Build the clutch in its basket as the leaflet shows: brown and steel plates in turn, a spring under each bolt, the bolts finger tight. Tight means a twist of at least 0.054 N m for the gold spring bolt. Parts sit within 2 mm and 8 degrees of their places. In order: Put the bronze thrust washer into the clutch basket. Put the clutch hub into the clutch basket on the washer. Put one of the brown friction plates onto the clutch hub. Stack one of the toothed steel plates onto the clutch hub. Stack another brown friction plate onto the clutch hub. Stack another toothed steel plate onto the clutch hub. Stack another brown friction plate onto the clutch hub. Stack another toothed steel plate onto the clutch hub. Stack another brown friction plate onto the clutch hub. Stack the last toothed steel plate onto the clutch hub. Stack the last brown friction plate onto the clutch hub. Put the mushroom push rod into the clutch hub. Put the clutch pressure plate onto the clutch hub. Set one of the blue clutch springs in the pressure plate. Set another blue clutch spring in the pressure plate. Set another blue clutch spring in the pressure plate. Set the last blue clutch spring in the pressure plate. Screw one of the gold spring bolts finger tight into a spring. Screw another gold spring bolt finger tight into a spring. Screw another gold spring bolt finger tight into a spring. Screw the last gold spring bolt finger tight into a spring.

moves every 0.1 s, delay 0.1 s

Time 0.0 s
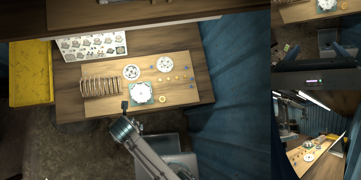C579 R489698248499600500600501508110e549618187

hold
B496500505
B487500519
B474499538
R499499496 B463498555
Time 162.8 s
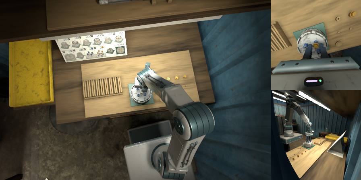C579 R513754305502600499600498503024e543631255

R500500501499443501500
R500500500499443501500
R500500499499443500500e520507507
R500500500499443501500
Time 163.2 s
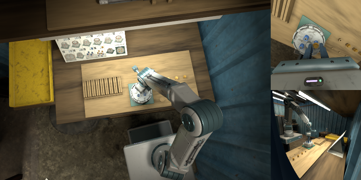C579 R513754305501600499565500576024e550633257

R500500500499443501500
R500500501500443501500
R500500500500443501500
R500500500499443501500
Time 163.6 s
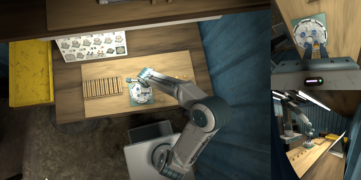C579 R513754305502600499487501599024e558637261

R500500500499443500500e524515510
R500500500500443501500
R500500500499443501500
R500500500499443501500
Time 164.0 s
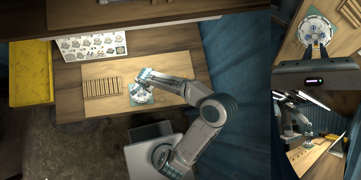C579 R513754305501600499412502547024e570644265

R500501500500443501500
R500501500500443501500e522521510
R500500500499443500500
R500500500499459500500
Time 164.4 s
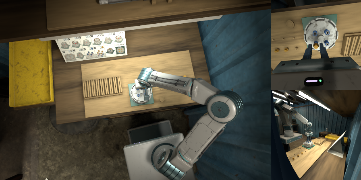C579 R513754305501600499403501476024e577650268

R500500500500482500500
hold
hold
R500500500500500500485
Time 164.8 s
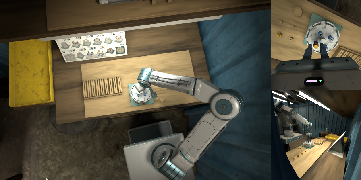C579 R513754305502600499418501443024e580654270

hold
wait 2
R500501499
hold
R500502499
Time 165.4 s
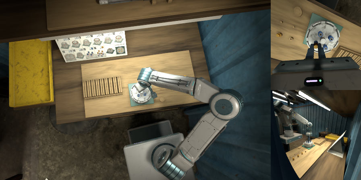C579 R513754305502600500418501443012e580654270

hold
R500501500499501500500
R500501500500514500500
R500501499500533500500
R500501499500544500500
R500502499500548500500
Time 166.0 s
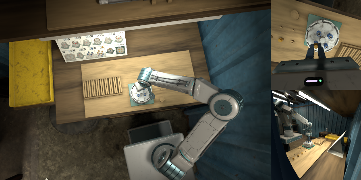C579 R513754305502600499407501462012e578652269

R500502499501548499500
R500501499500548499500
R500501499500548499500
R500501499500548499500
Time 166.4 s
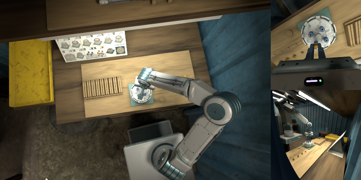C579 R513754305501600499405502530012e571644265

R501501499500548499500
R501501499501548500500
R501501499501548499500
R501501499500547499500
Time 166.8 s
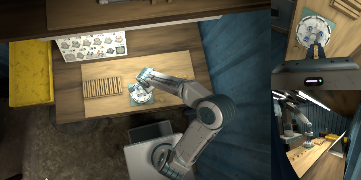C579 R513754305501600500447501585012e562639262

R500502500500547499500
R500501499500548499500
R500501499500548499500
R501501499500548499500
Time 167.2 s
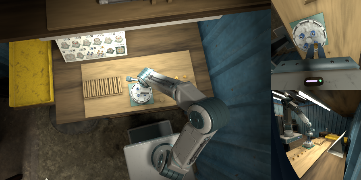C579 R512754306501600500513500599012e554635259

R501502499501547499500
R501502499501547499500
R501501500500548499500
R500501500500548499500
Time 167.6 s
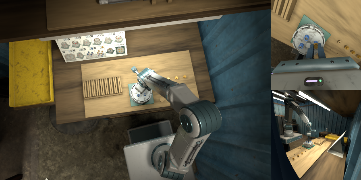C579 R512754306501600501574499568012e546632256

R501501499500547499500
R501502499501547499500
R500501499500548499500
R500501499500548499500
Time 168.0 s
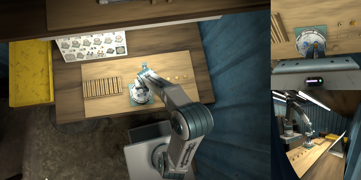C579 R512754306502600500600498504012e540631254

R500502499500547499500
R500501499501547499500
R500501499501548499500
R500501500501548499500
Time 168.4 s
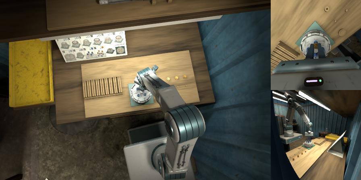C579 R512754306502600499579498439012e534630253

R500501500500547499500
R500501500500547499500
R500501500501547499500
R500501500501547498500
